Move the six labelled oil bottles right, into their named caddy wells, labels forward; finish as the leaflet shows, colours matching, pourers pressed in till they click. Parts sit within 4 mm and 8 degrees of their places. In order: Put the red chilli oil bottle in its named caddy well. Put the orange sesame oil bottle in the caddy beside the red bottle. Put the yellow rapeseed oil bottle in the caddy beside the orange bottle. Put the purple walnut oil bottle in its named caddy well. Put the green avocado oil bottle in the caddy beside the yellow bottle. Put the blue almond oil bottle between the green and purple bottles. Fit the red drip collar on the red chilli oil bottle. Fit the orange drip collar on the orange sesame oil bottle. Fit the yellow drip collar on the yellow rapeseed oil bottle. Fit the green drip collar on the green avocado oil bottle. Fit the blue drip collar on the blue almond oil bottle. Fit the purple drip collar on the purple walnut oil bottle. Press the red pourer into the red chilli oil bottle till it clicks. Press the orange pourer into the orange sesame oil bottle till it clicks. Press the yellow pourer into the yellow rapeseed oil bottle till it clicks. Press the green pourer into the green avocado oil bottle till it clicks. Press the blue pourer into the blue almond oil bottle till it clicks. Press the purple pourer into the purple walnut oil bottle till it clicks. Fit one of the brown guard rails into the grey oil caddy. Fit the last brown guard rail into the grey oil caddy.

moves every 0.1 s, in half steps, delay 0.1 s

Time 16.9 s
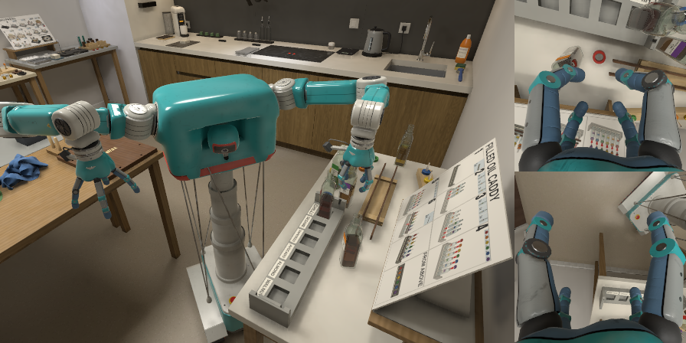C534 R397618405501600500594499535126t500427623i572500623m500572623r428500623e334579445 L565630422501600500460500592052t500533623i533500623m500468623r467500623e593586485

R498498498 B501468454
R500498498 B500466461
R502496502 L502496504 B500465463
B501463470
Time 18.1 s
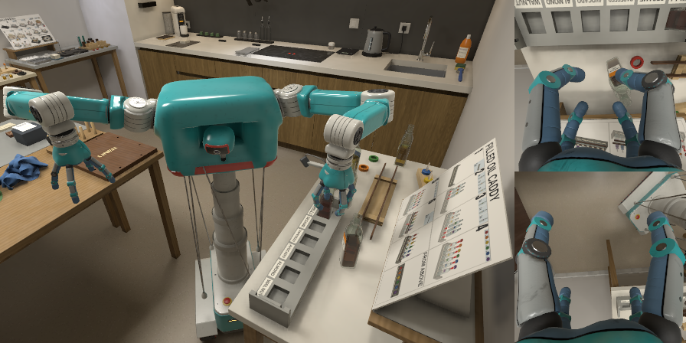C534 R380618417501600499599499517126t500427623i572500623m500572623r428500623e327579465 L549630404501600500477500597052t500533623i533500623m500468623r467500623e588585464

hold
hold
hold
B500500500
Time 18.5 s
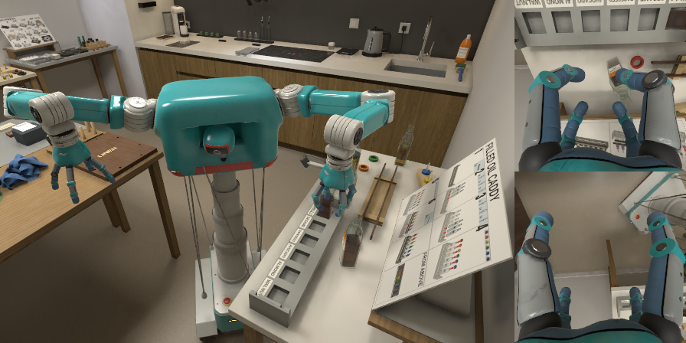C534 R380618417501600499599499517126t500427623i572500623m500572623r428500623e326579465 L548630403501600500478500597052t500533623i533500623m500468623r467500623e588585463

E512500
E537500
E570501
E602502
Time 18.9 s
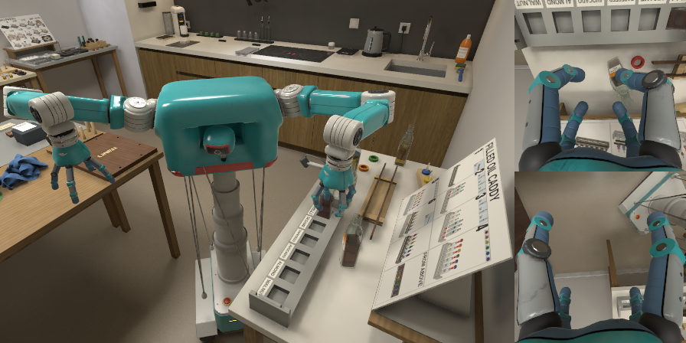C534 R380618417501600499599499517126t500427623i572500623m500572623r428500623e327579465 L548630403501600500478500598052t500533623i533500623m500468623r467500623e588585463

E627503
E641503
E643503
E631502
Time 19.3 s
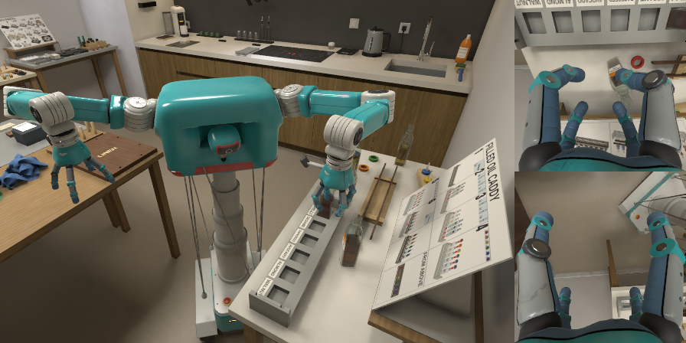C534 R380618417501600499599499517126t500427623i572500623m500572623r428500623e327579465 L548630403501600500478500597052t500533623i533500623m500468623r467500623e588585463

E606502
E572501
hold
hold
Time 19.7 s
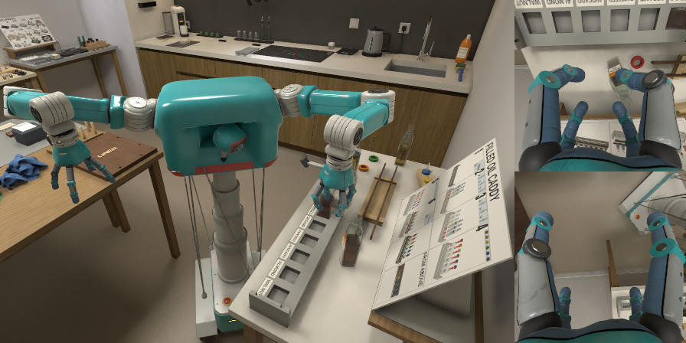C534 R380618417501600499599499517126t500427623i572500623m500572623r428500623e326579465 L548630403501600500478500597052t500533623i533500623m500468623r467500623e588585463

hold
hold
hold
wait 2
L509488504500498500500
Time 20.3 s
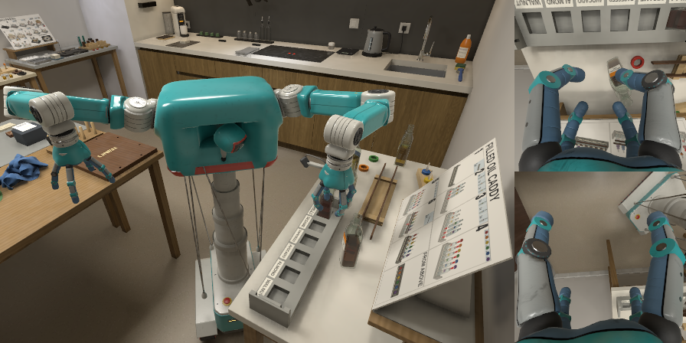C534 R380618417501600499599499517126t500427623i572500623m500572623r428500623e326579465 L548630403501600500478500597052t500533623i533500623m500468623r467500623e588585463

L524478504500494500500
L546476506500486500500
L563486510500476500500
L569514513500472500500
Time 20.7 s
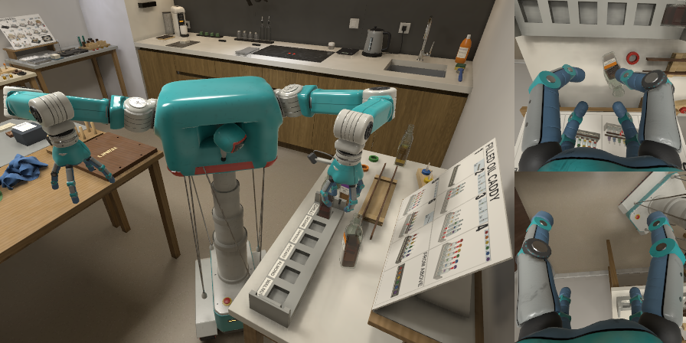C534 R380618417501600499599499517126t500427623i572500623m500572623r428500623e326579465 L558626405501600500468500595052t500533623i533500623m500468623r467500623e592584468

L563540515498474501500
L545544512500484500500
L525530510500494500500
L510514505
